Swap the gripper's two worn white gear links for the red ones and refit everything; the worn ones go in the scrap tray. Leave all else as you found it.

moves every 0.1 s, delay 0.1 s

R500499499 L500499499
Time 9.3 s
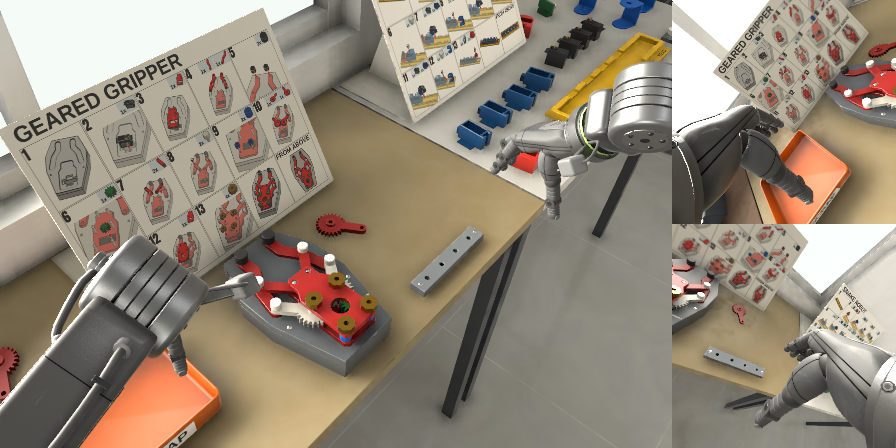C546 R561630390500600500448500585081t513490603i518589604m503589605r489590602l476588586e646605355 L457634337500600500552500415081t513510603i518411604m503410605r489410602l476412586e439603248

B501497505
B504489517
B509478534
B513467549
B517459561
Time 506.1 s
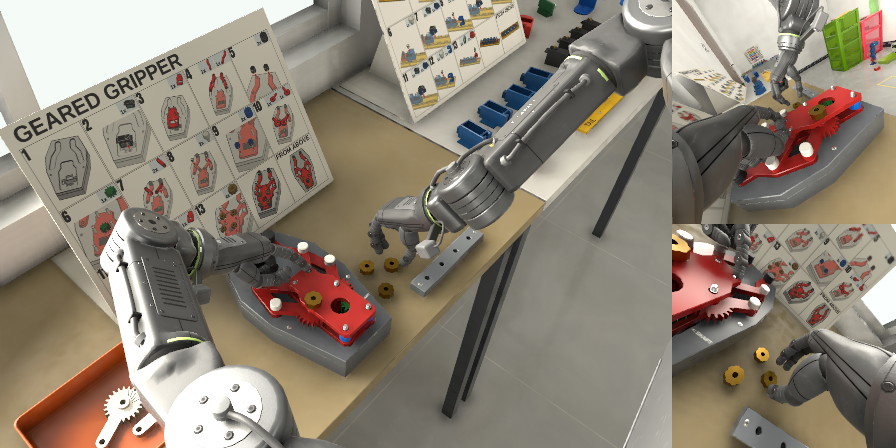C546 R523669395500600501425500567028t513519604i520560605m506560605r492534556l482533550e598586412 L481663373536593495432522430000t527435579i524408602m504467554r492469550l481469546e483616298

R499515499e500520503
R500515499e499519502
R500511499e498514501 Li498510503
hold
hold
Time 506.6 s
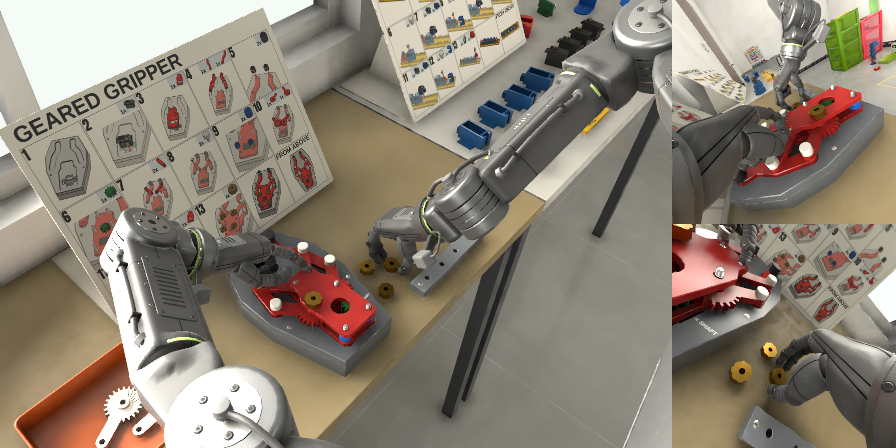C546 R523673395500600500425500567028t513519604i520560605m506560605r492534556l482533550e598592412 L481663373536593495432522430000t527435579i524408602m504467554r492469550l481469546e483616298

Li497509503
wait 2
Rt500505500i500495500m500495500
hold
Ri500495500m500495500
Ri500499500m500499500 Li498510503
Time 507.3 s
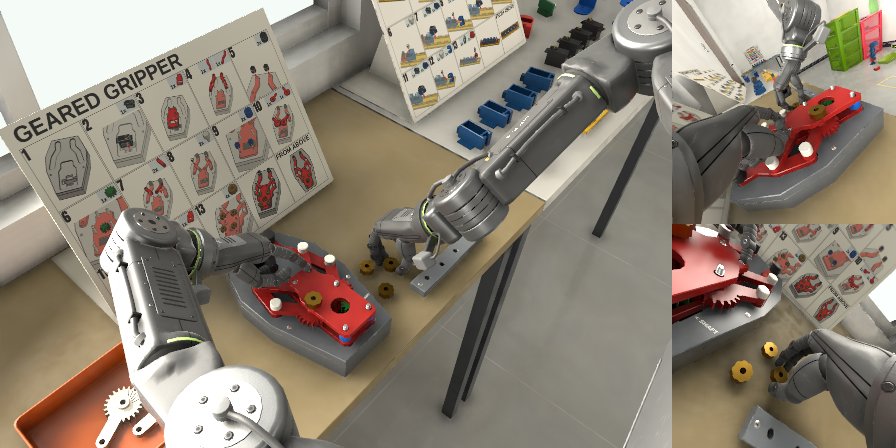C546 R523673395500600500425500567019t513523605i520555605m506555605r492534556l482533550e598593412 L481663373536593495432522430000t527435579i524408602m504467554r492469550l481469546e483616298

Rt500506498i500497499m499498499r500500499l500500499
Rt501511497i499495498m499496498r500500497l500500498
Rt501511497m500495498
Ri499494498l501500498
Rr500500498l501500498
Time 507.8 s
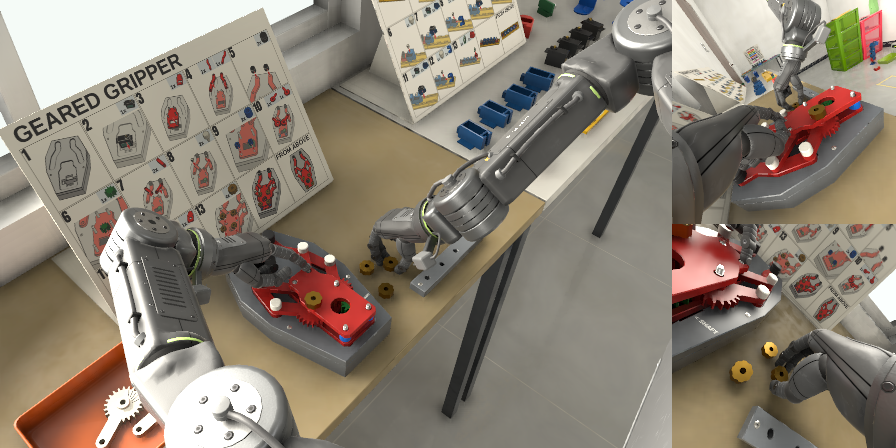C546 R523674395500600500425500567016t513525604i520554605m506554604r492534553l482533548e598593412 L481663373536593495432522430000t527435579i524408602m504467554r492469550l481469546e483616298

Rr500500498
Ri499495499r500500498l500500498
hold
Rr500500498l500500498
hold
hold
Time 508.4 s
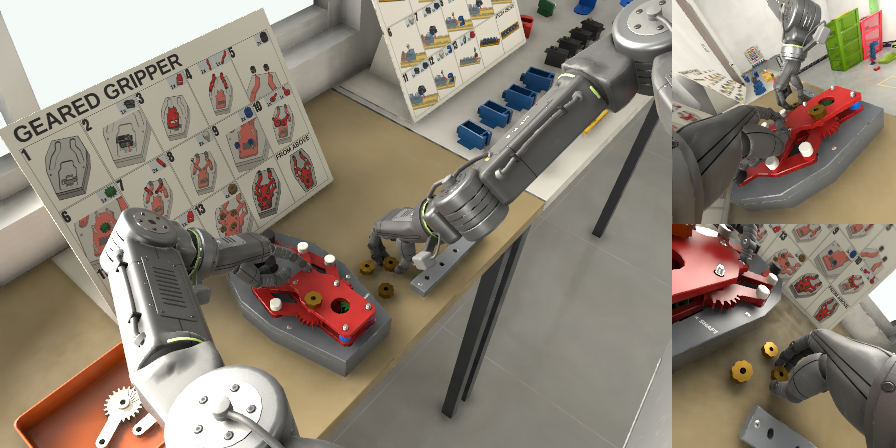C546 R523674395500600500425500567017t513525604i519554605m506554604r492534548l482534544e598593412 L481663373536593495432522430000t527435579i524408602m504467554r492469550l481469546e483616298

Rr500501498l500501499
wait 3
L500497498
R500498499 L500491498
R500493499 L500484498i498509503
R499487498500497500500e506499500 L500480495
R499479496500488500500e519503501 L502481486i500499500
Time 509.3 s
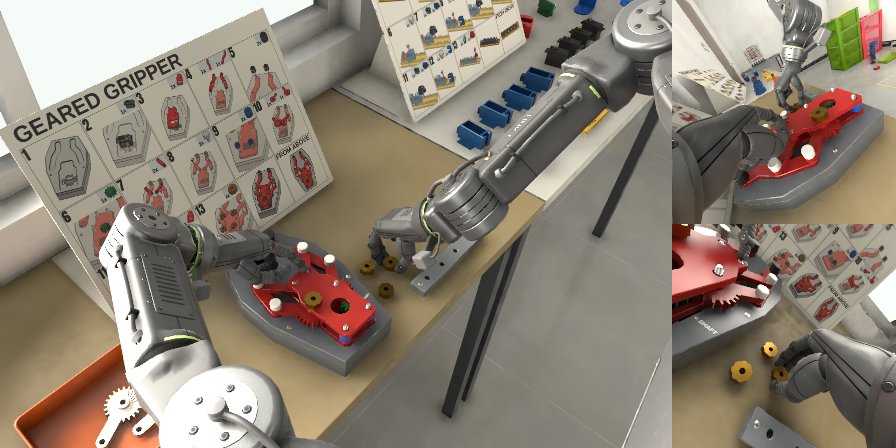C546 R522673395500600500425500567017t513525604i519554605m506554604r492534548l482534544e598592412 L481661373535593494432521430000t527435579i522416605m504467554r492469550l481469546e482614297

R497474493500477500500e526505501 L505486474i501494498
R495471488500468500500e525499500 L507492464i502493498
R492471483500462500500e518496499 L508498460i502494498
R490472478500460501500e512493499 L506505466
R489473476500459501500e506490499 L504511476
